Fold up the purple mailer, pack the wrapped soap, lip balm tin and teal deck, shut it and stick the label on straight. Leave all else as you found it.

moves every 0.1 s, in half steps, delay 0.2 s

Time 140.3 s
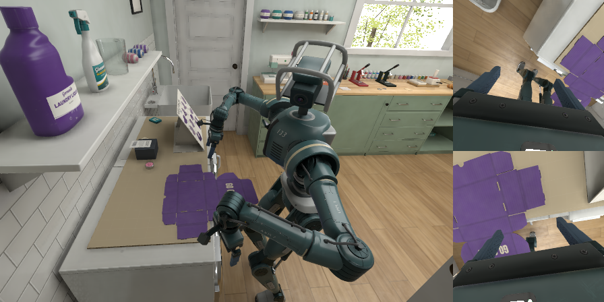C533 R481668511475597497486500599110e517616586 L503665373497599514457486589110e573624337

L474516594497512508500e433516514
L477512588496512509500e434508516
L483506581494512510500e438498516
L489500575489514510500e436492519
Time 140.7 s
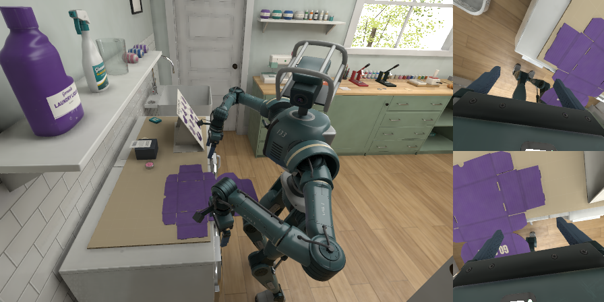C533 R481668511474597497486500599110e517616586 L497669393492599512466486593110e559627340

L491500567489514510500e442484518
L493498557490512512500e449480519
L496496549490510512500e455478518
L498496541489510510500e461474515
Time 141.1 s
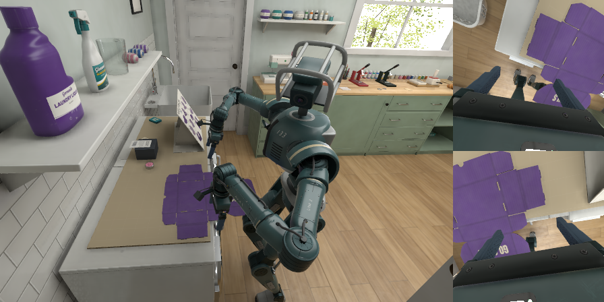C533 R481668511474597497486500599110e517616586 L494669409485599505476491597110e545624344

L501498533491508509500e466472517
L502498526493508508500e474476515
L501498520492506506500e477482512
L500498513494504505500e483486511
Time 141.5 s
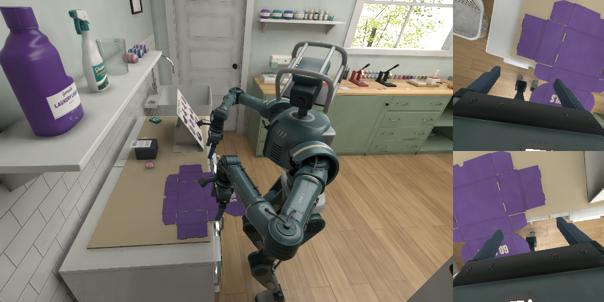C533 R481668511474597496486500599110e517616586 L494669416478597499483497599110e537618348

L500500509497504504500e492486506
L500498504499502503500e496492505
L501498502498500501500
hold
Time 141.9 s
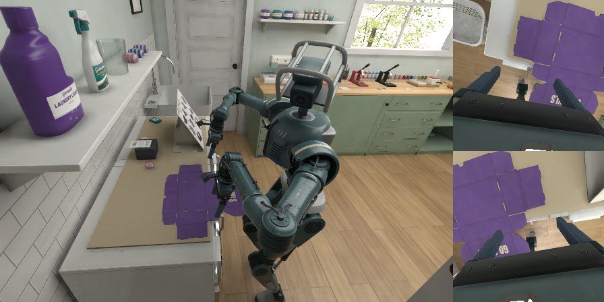C533 R481668511475597496486500599110e517616586 L494668418474597497486500599110e535615350

hold
hold
R498516501500500500460 L498518501500500500460
R496534500500500500460 L497536499500500500460
R494540501500500500460 L497540499502500499460
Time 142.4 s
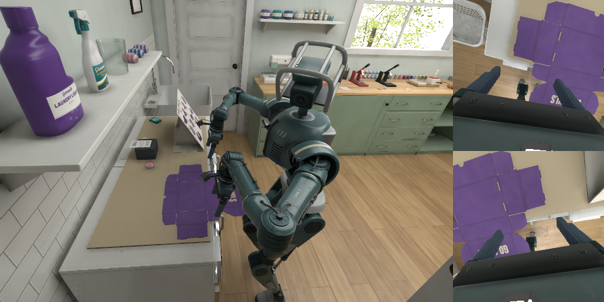C533 R481669511474597496486500599110e517616586 L494669419474597496486500599110e534616350

R494538501500500500460 L496540502502500499460
R496540500500498500460 L498540501500500500460
R496540500498498501460 L498540501500500500460
R496538500498500501460 L496540502500500500460
